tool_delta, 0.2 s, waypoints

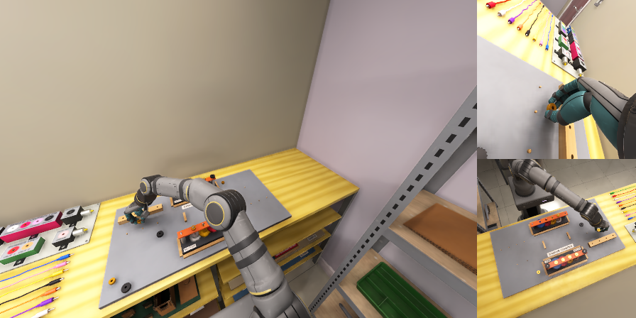R -409 574 407, 0 100 0, -100 0 0, 12, tips 13 27 104, 20 51 105, 5 51 106. Base. Camera 625, 0 55 83, 100 0 0

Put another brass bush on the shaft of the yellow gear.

R510460490500500517488t501506498i499497499m500497499
